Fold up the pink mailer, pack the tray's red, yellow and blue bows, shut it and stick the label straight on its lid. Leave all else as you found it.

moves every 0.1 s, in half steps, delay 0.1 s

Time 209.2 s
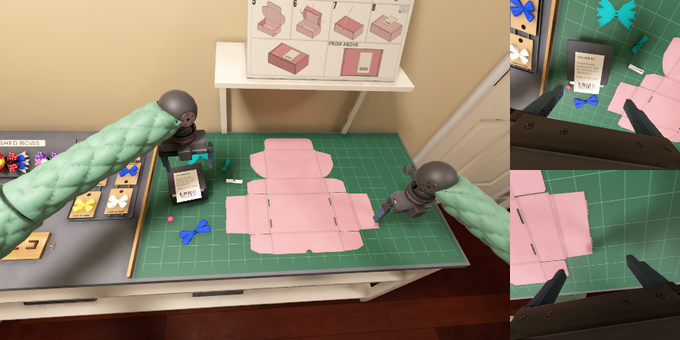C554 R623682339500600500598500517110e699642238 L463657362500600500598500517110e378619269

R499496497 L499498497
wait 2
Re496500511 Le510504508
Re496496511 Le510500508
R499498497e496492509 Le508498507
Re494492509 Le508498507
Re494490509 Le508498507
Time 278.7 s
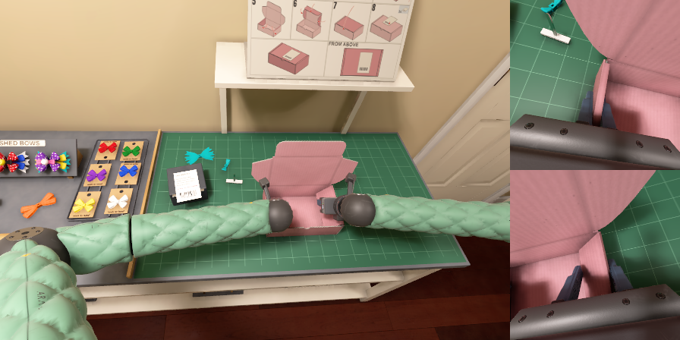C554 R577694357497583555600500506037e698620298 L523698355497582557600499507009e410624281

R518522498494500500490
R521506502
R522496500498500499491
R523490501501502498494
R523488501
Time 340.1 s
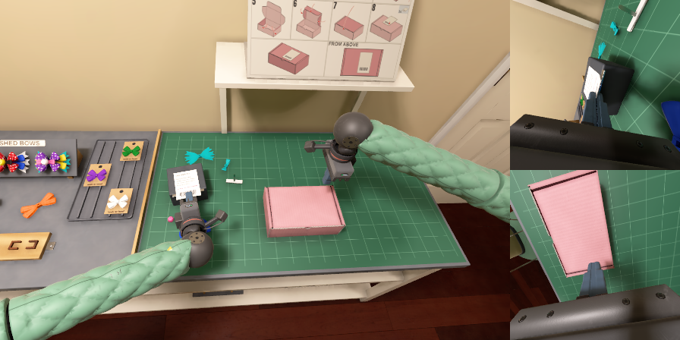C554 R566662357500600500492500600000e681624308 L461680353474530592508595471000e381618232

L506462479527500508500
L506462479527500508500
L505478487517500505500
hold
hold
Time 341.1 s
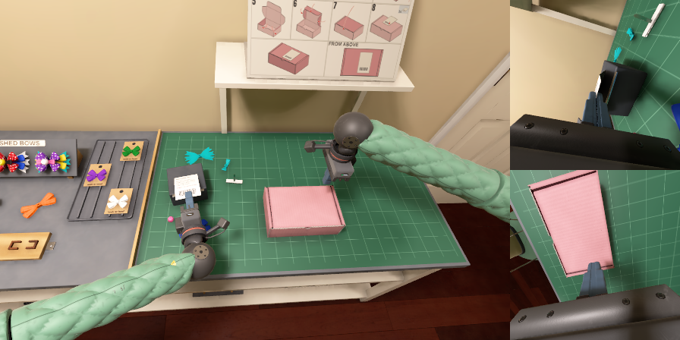C554 R566662357500600500492500600000e681624308 L462674350473513595504599487000e381620229

hold
hold
L508484484507500503500
L518470471516500504500e502506501
L545464466517504505500
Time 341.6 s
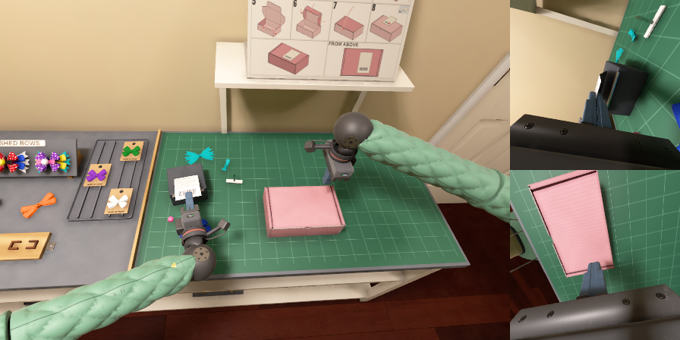C554 R566662357500600500492500600000e681624308 L464670346473507596502600494000e381620228

L576462472517508505500
L606476486512512503500
L625488499506516502500e552562544
L635496507502516501500e558562555
L632496509500516500500
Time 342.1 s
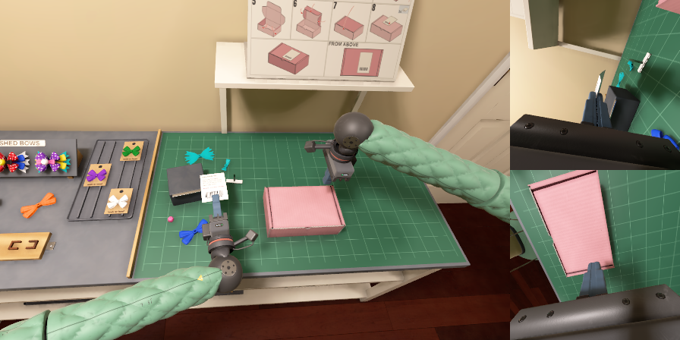C554 R566662357500600500492500600000e681624308 L490667345484500599500600500000e391633236

L630498503500514500500
L629498499500512500500e574564548
L633502490500510500500e584566550
L631504484e592570545
L632508481e602574540
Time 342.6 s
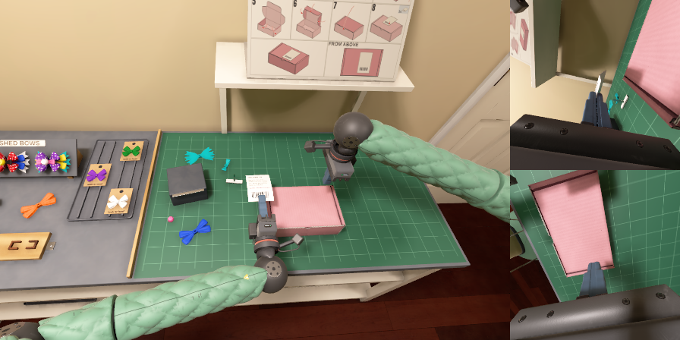C554 R566662357500600500492500600000e681624308 L524668344493500600500600500000e411650247

L632508481e608570536
L628508479e610564532
L622508479e607556529
L597506482
L563502488
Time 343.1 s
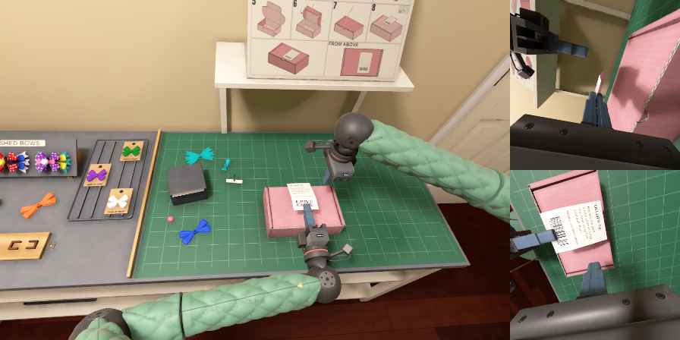C554 R567662357500600500492500600000e681624308 L556670340493500600500600500000e438666254

L528500494
hold
hold
hold
hold
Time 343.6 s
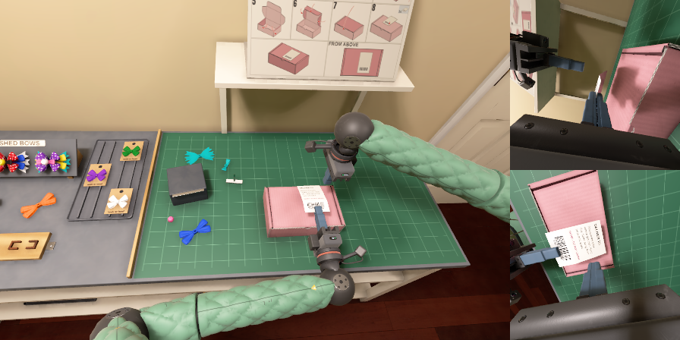C554 R567662357500600500492500600000e681624308 L559670339493500600500600500000e441668255

hold
L499498497
L496500499
hold
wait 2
R482526502 L501516498498500499500
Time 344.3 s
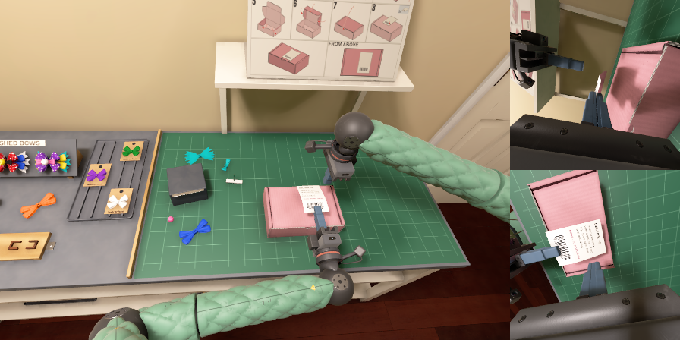C554 R567662357500600500492500600000e681624308 L559671340493500600500600500000e441668254

R464556503500502500500 L504534500496502500500
R456570502 L503538497494502500500e506502502
R458566503 L500530496492500499500
R474556501 L498520493489500500500
R490548498 L501514492487500499500
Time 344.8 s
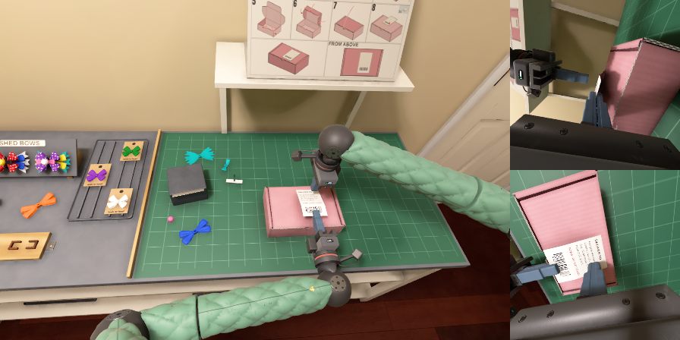C554 R558677358500600499493501600000e672631308 L559679339494505600500600495000e442669253

R501534498 L500504494
R501522498
R501514498
R501510498
hold
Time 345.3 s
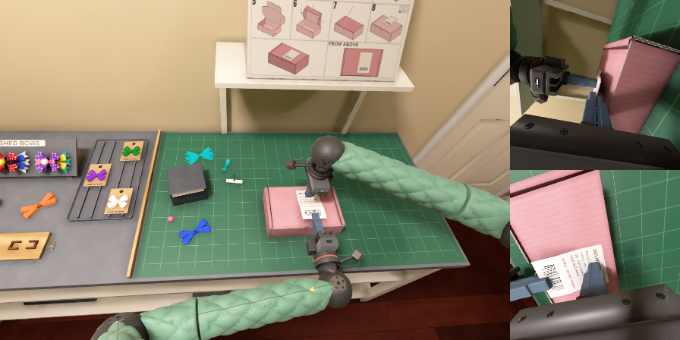C554 R558684358500600500493500600000e672633306 L560680339494510599501600490000e442669252

R499510497 L498498499500500500513
L498492499
L499488497
L501490487
L501492475
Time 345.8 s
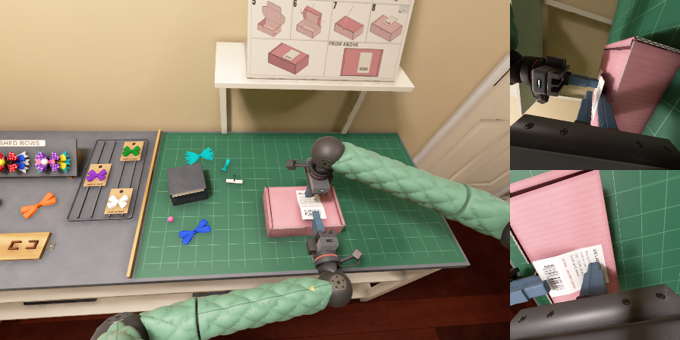C554 R558684358500600500493500600000e672633306 L560679338494510599501600490013e441669252

L502490445e498506482
R502506501500500500516 L502484417500500500523e494508472
R502492494 L491480424497500501500
R504478480502500501529 L469478458494500500511
R503472449 L441468469492498499500
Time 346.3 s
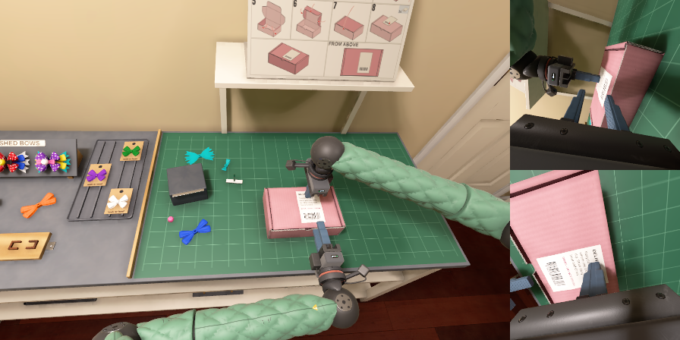C554 R558683357500600499493501600015e673633306 L559676325494511599500599489044e438669246

R504480424 L417458465492498499500e421462478
R504498435 L402460475494500500500e405446480
R503512460499500497500 L390466491494500500500e394434480
R499518487494500498500 L386476507496500500500e395426478
R500520496492500499500 L383478514e395418476
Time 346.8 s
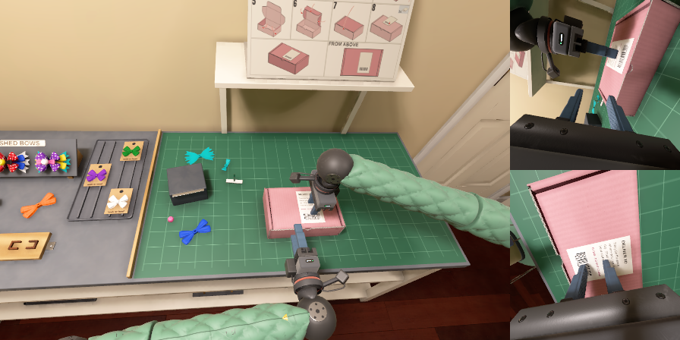C554 R558683344500600499493501600029e676635302 L531667321494519598501598481044e413655239

R500516500494500500500 L383480512497500501500e399412473
R501510498496500500500 L392480512e410412473
R501510496502500501500 L418484507498498499500e435432479
R501510496508500501500 L447488505e459454488
R503510497513500501500 L475494503
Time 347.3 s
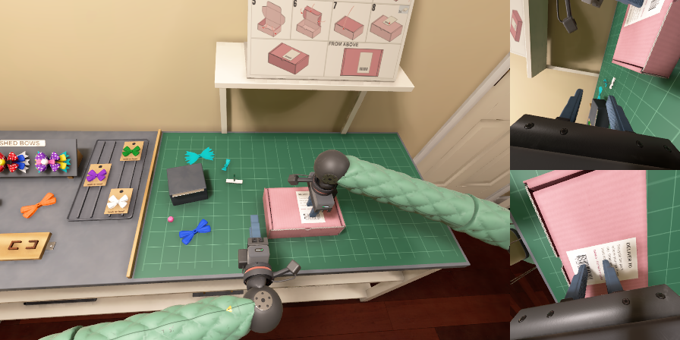C554 R558684344500600499493501600029e677636301 L507663323493520598502598480044e392636232

R503508497513500501500
hold
R501508496502500501500
hold
hold
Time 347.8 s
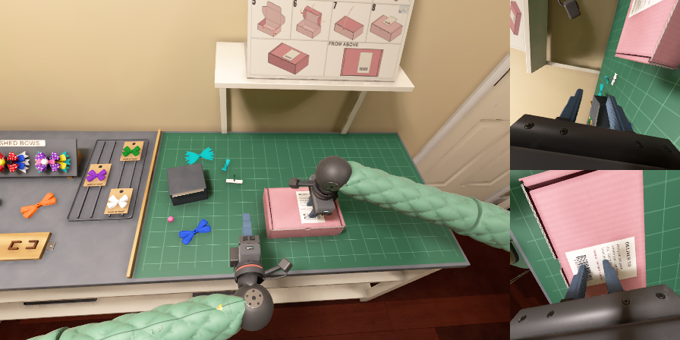C554 R558684344500600505493495600029e678636301 L506663324493520598502598480044e391635232

hold
hold
L505498498
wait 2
L503496499
hold
R501504496
R501488496
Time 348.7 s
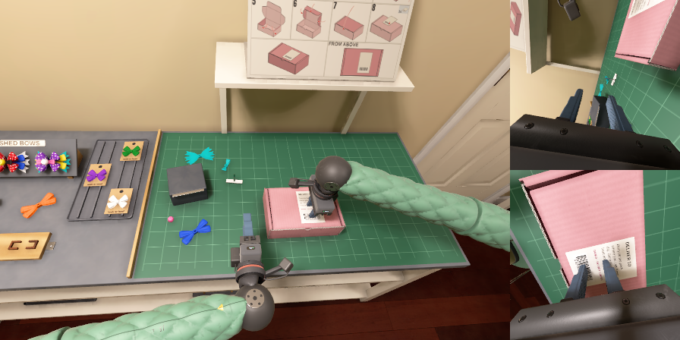C554 R558684344500600505493495600029e678636301 L506663324493520598502598480044e392635232

R501468496502500501513
R503450497
R508444497500500500540
R526428495498500499540
R545410496496500500540e534456513
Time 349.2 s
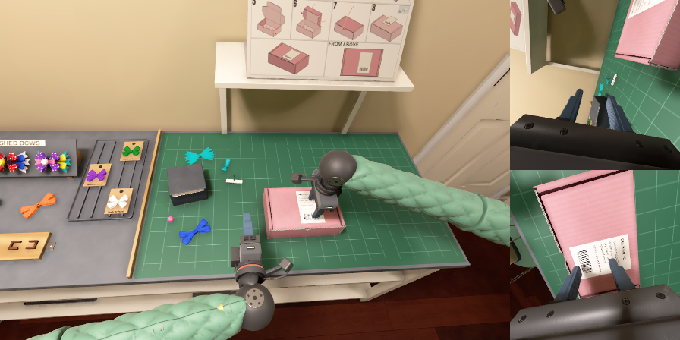C554 R560672343500600505493495600081e680632303 L506663324493520598502598480044e392635232

R563406497494500500529
R573410501494500500500
R561430498
R541452499496500499500e531460503
R522476500e516468508
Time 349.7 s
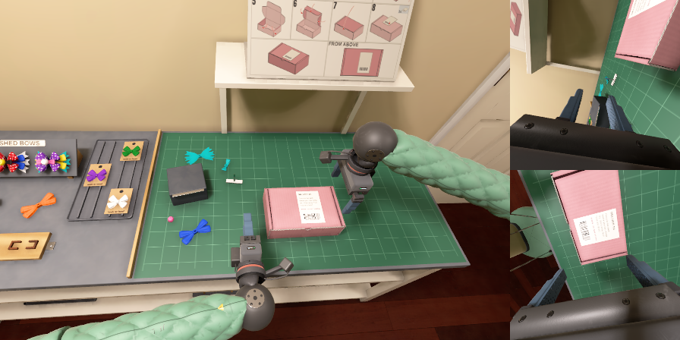C554 R574653343500600501493499600110e692620303 L506663324493520598501598480044e392635232

hold
hold
hold
hold
hold
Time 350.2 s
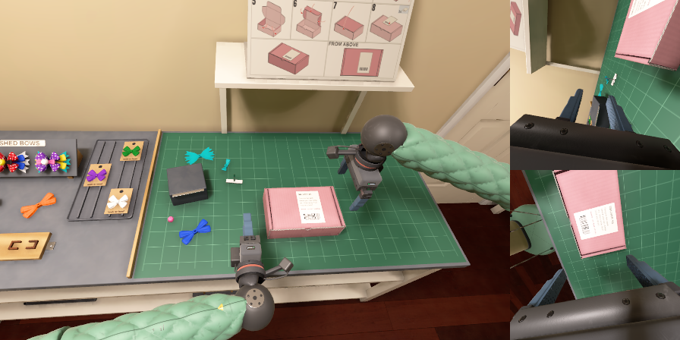C554 R576652344501600500493500600110e693618304 L506663324493520598502598480044e392635232

hold
hold
hold
hold
hold
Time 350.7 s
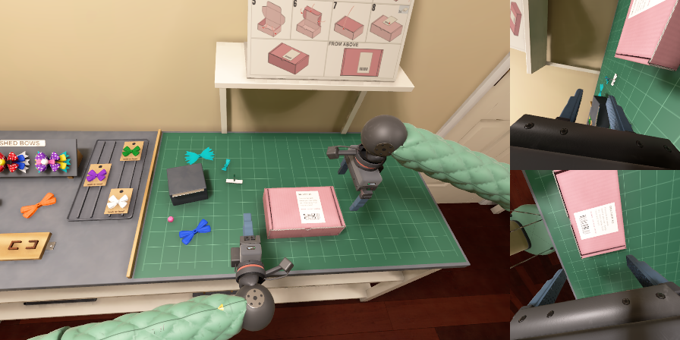C554 R576652344501600500493500600110e693618304 L506663324493520598502598480044e392635232

done
